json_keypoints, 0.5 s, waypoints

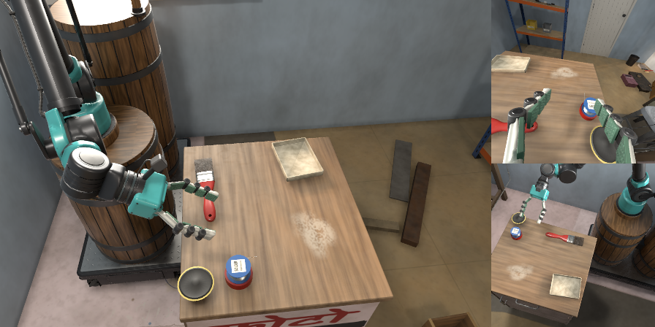R 741 372 140, 9 86 -50, 99 -11 -2, 86. Camera 1200 403 754, -70 7 -71, 10 99 0
{"arm": {"points": [730.4, 268.8, 200.2, 688.0, 378.0, 141.0, 793.4, 366.3, 139.0]}}

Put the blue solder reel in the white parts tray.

{"arm": {"points": [790.7, 284.7, 165.0, 756.9, 392.3, 97.9, 861.1, 372.5, 97.6]}}
